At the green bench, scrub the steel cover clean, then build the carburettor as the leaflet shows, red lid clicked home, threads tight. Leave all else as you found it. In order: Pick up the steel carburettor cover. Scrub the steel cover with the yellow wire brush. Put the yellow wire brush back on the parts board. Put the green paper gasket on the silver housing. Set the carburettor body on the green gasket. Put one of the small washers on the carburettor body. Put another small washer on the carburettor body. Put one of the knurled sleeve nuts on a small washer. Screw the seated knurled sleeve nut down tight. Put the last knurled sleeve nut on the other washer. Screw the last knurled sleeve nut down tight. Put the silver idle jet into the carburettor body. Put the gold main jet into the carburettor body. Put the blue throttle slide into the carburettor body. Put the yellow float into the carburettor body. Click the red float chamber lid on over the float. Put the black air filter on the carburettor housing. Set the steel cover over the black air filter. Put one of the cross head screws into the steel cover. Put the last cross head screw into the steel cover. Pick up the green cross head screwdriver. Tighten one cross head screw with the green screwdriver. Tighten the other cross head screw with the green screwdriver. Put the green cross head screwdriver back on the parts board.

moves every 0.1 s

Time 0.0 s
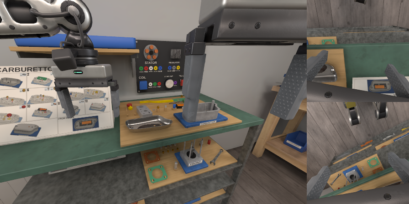C521 R527515282500600500400500497110e593480261 L461534317500600500400500497110e405492273 E498521

hold
R506501502500501500500 L507501498499496499500
R516503504500502500500 L517502495496489497500
R529506507500505500500 L527504493493480494500
R541511510500507500500e530520491 L532507492491471492500
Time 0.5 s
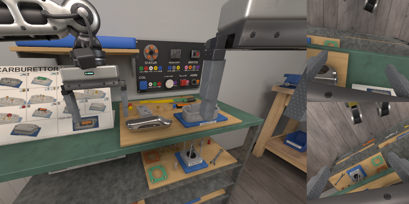C521 R535517284500600500400500502110e598483260 L469535315507600494403505476110e408492274 E498521

R548517512500511500500e534525488 L532509492489466490500
R549524512500514500500e535530488 L530509493488463490500e503500502
R547530512500517500500e533533489 L527509494487462489500e499500500
R545535511500520499500e530535488 L525509495487462489500e495501497
R542536510500520499500e526535487 L523509495488463489500e492502496
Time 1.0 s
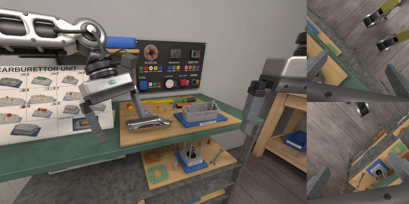C521 R560532291500600500405500531110e616499254 L484540311533593485442508419110e409492275 E498521

R539535510500520499500e523534488 L522509496489464490500e492501495
R532529508500516500500e517529489 L518507498490470492500e493500495
R523522506500512500500 L513505499492478493500e495500495
R513512504500507499500 L507503499496487496500
R505504501
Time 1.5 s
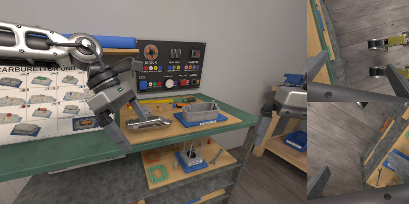C521 R573544294500600500415500552110e624513249 L491543310549587490480500402110e406492273 E498521

R501500500 L500500500500499500500
R500500500
hold
R500498500 L500498500
R500494500e500495500 L500494500e500495501
R500488500e501489500 L500488500e500488501
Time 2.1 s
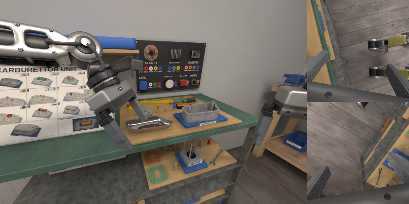C521 R573543294500600500414500552110e624514249 L491543310549587490481500402110e406493273 E498521

R500483500e501482499 L500483500e499482501
R500479500e500479499 L500479500e500479500
R499474500e499477500 L500474500e500478499
R500474500e499478500 L500474500e500478499
R500477500e500479500 L500477500e500479500
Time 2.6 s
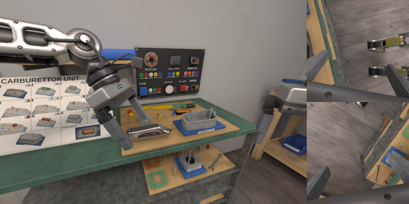C521 R573542294500600500414501552110e624513249 L491541310549587490480500402110e406493273 E498521

R500479500e500480500 L500479500e500479500
R500481500e501480499 L500481500e500480500
R500480500e500480499 L500480500e500480500
R500481500e500481500 L500481500e500480500
R500481500e501481500 L500481500e500480500
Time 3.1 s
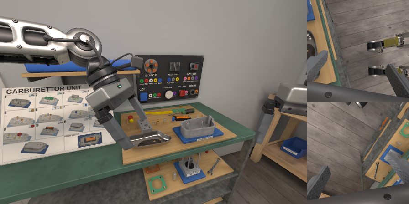C521 R573542294500600500414500552110e624512249 L491541310549587490481500402110e406491272 E498521

R500481500e501480500 L500481500e500480501
R500479500e500479499 L500479500e500479501
R499479500e500479499 L500479500e500479500
R500480500e500480500 L500480500e500480500
R500480500e500480500 L500480500e500480500
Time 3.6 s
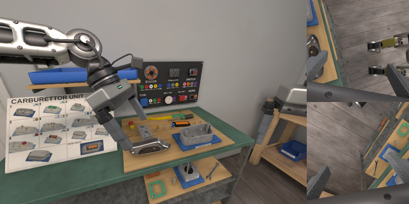C521 R573542294500600500414501552110e624513249 L491541310549587490480500402110e406493273 E498521

R500480500e500480500 L500479500e500480500
R500480500e500480500 L500480500e500480500
R500481500e501481500 L500481500e500480500
R500482500e501481499 L500483500e500480501
R500486500e502482499 L500486500e499481501
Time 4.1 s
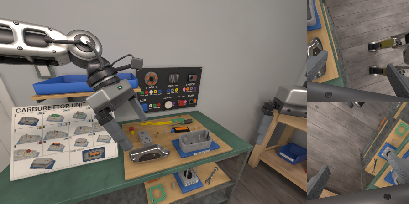C521 R573543294500600500414500552110e624514249 L491542310549587490480500402110e406493273 E498521

R500491500e501488499 L500491500e500487501
hold
hold
hold
hold
hold
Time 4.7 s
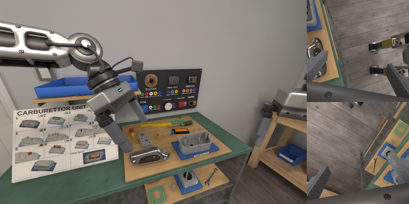C521 R573544294500600500414500552110e624513249 L491543310549587490480500402110e406492273 E498521

E496503
E476514
E445533
E414551
E397562
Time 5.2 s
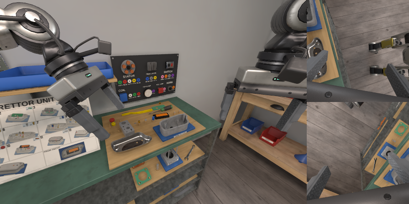C527 R560542306500600500407500536110e618511271 L477541308550587499498500400110e400490256 E488527

E402559
E428543
hold
hold
hold
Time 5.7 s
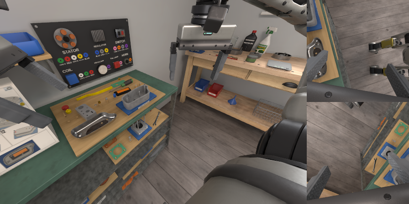C540 R529537324500600500400500500110e595506312 L450536296547587517534500406110e396485220 E467540

hold
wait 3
B500500498
B500500491
B500500482
B500500473
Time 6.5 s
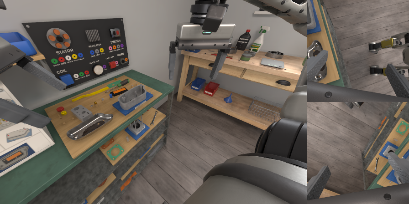C540 R529537324501600500400501500110e594506313 L450536296547587517534500406110e396485219 E467540

B500500464
B500500456
R501500500 L501500501 B500500448
B500500441
B500500435
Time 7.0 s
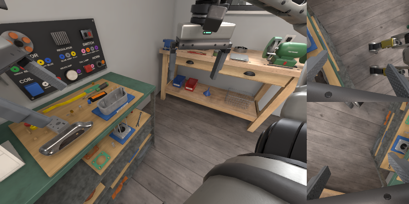C540 R529537324500600500400500500110e593506314 L450536296547587517534500406110e396485218 E467540

B500500430
B500500425
B500500421
R501500500500501500500 B500500419
B500500417
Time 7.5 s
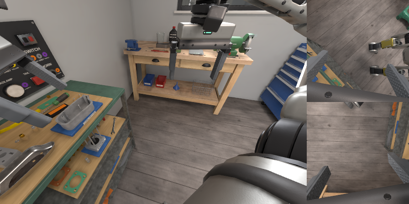C540 R529537324500600500400500501110e593506315 L450536296547587517534500406110e397485217 E467540

B500500416
B500500416
B500500418
B500500420
B500500423
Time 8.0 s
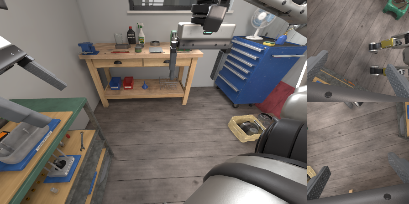C540 R529537324500600500400500501110e596507312 L450536296547587517534500406110e396485220 E467540

B500500427
B500500433
B500500439
R499500500 B500500445
B500500452
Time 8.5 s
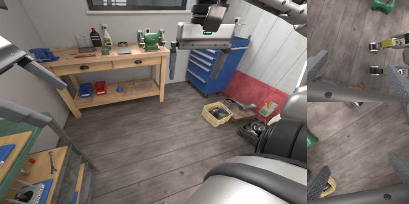C540 R529537325500600500400500501110e594506314 L450536296547587517534500406110e396485218 E467540

B500500460
B500500469
R499500500500499500500 L499500499 B500500478
B500500487
B502500495
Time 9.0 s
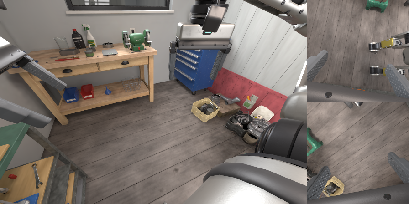C540 R529537325500600500400500500110e595506313 L450536296547587517534500406110e396485220 E467540

B510500500
B524500501
B539500500
B550500500
B557500500
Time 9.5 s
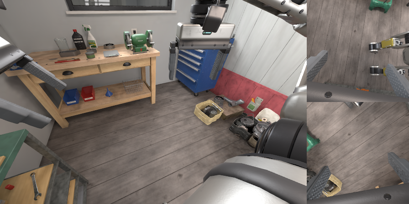C540 R529537325500600500400500500110e595506313 L449536296547587517534500406110e396485220 E467540

B560500500
B559500500
B552500500
B542500500
B528500500
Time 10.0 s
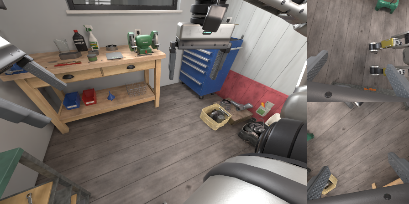C540 R529537325500600500400500500110e596506311 L450536296547587517534500406110e397485218 E467540

B513500500
B502500502
R501499498 L501499498 B498500507
B499500513
B500500519
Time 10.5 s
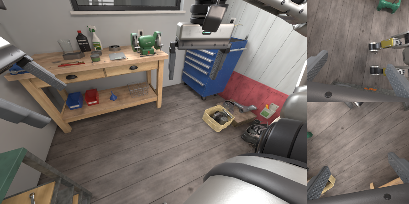C540 R528537325500600500400500500110e596506312 L449536296547587517534500406110e396485221 E467540

B501500524
B500500530
B500500535
R499500500 B500500541
L499500499 B501500546
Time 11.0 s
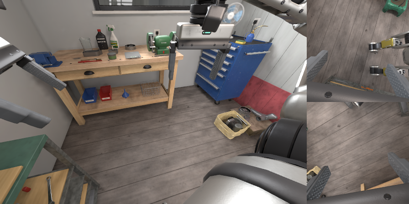C540 R528537325500600500400500500110e595506313 L449536296547587517534500406110e396485220 E467540

B500500551
B500500555
B500500559
B500500564
B500500568
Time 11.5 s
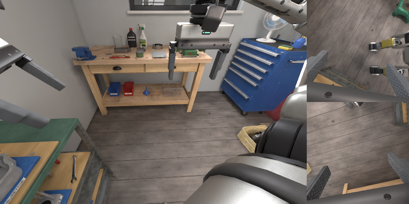C540 R528537325500600500400500500110e597506310 L449536296547587517534500406110e396485222 E467540

R499500500 B500500572
B500500575
B500500578
B500500580
B500500582
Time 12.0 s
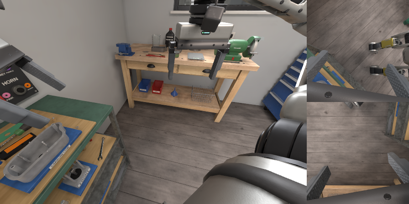C540 R528537325500600500400500500110e595506313 L449536296547587517534500406110e396485220 E467540

B500500584
B500500586
B500500587
B500500588
B500500588
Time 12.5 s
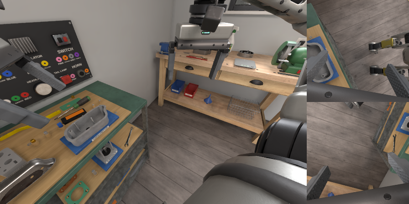C540 R528537325500600500400500500110e595506313 L449536296547587517534500406110e396485220 E467540

B500500588
B500500587
B500500587
B500500586
B500500584
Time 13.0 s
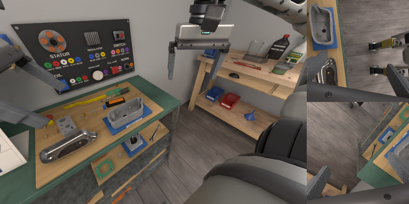C540 R528537325500600500400500500110e598506310 L449536296547587517534500406110e396485223 E467540

B500500581
B500500579
B500500577
B500500574
B500500570
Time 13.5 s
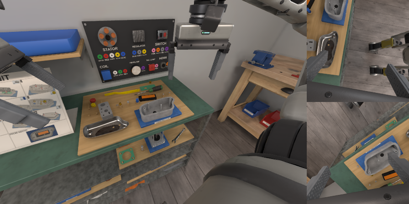C540 R528537325500600500400500500110e597506310 L449536296547587517534500406110e396485223 E467540

B500500566
B500500563
B500500559
B500500554
R501500500 B500500549
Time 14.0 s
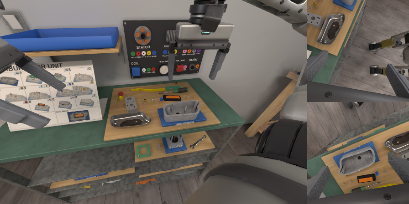C540 R528537325500600500400500500110e597506311 L449536296547587517534500406110e396485222 E467540

B500500544
B500500538
B500500533
B500500528
B500500523
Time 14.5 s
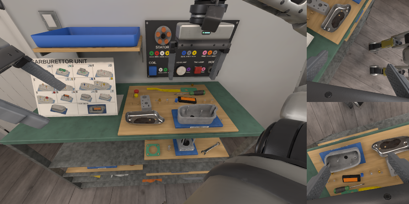C540 R528537325500600500400500500110e596506312 L449536296547587517534500406110e396485221 E467540

L501500501 B500500516
R501500500 B500500510
B500500505
hold
hold
hold
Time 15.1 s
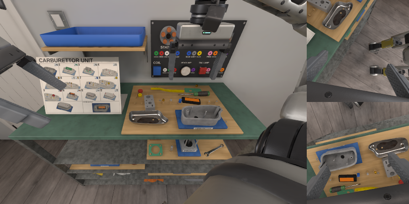C540 R528537325500600500400500500110e595506313 L449536296547587517534500406110e396485220 E467540

hold
B502500500
B504500500
B505500500
B506500501
B507500501
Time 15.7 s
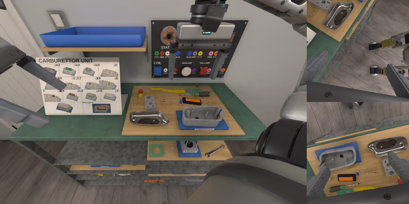C540 R528537325500600500400500500110e595506313 L449536296547587517534500406110e396485220 E467540

B508500500
B509500500
B510500500
B511500500
B511500500
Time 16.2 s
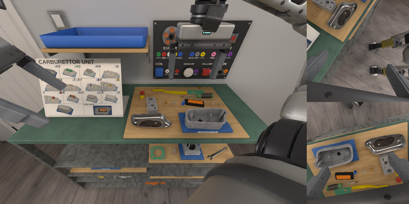C540 R528537325500600500400500500110e595506313 L449536296547587517534500406110e396485221 E467540

B511500500
B510500500
B509500500
B509500500
B508500500
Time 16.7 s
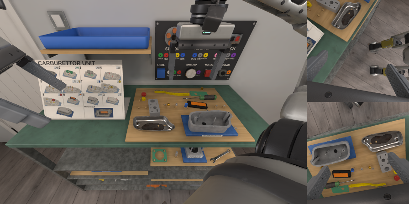C540 R528537325500600500400500500110e595506313 L449536296547587517534500406110e396485221 E467540

B507500500
B506500500
B505500500
B504500500
hold
